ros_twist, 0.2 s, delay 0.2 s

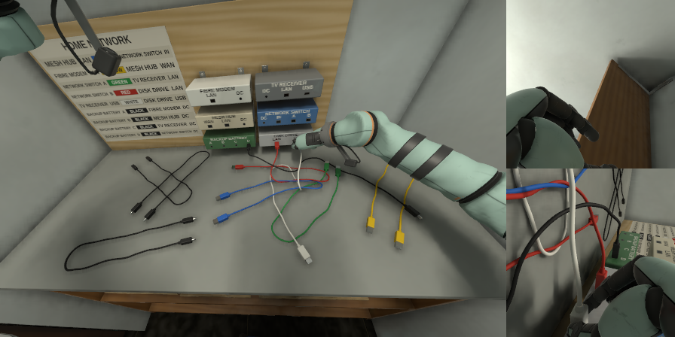R 706 33 68, 71 24 -67, -30 95 2, 3, tips 14 29 104, 14 51 105, 6 38 53. L 505 180 501, 97 -13 21, 21 88 -42, 16, tips 13 -19 104, 13 -59 105, 5 -36 62. Base. Head 17 27. Camera 244 27 414, 67 25 -70, 27 -96 -9

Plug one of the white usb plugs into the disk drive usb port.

right_twist: {linear: {x: 0.012, y: 0.003, z: 0.001}, angular: {x: 0.00, y: 0.00, z: 0.00}}
right_gripper: {position: 0.000}
right_thumb: {thumb_x: 0.000, thumb_y: 0.000, thumb_z: 0.000}
right_index: {index_x: 0.000, index_y: 0.000, index_z: 0.000}
right_middle: {middle_x: 0.000, middle_y: 0.000, middle_z: 0.000}
left_twist: {linear: {x: -0.001, y: -0.002, z: 0.000}, angular: {x: 0.00, y: 0.00, z: 0.00}}
left_gripper: {position: 0.016}
left_thumb: {thumb_x: 0.000, thumb_y: 0.000, thumb_z: 0.000}
left_index: {index_x: 0.000, index_y: 0.000, index_z: 0.000}
left_middle: {middle_x: 0.000, middle_y: 0.000, middle_z: 0.000}
cmd_vel: {linear: {x: 0.000, y: 0.000}, angular: {z: 0.00}}
head: {pan: 0.00, tilt: 0.00}
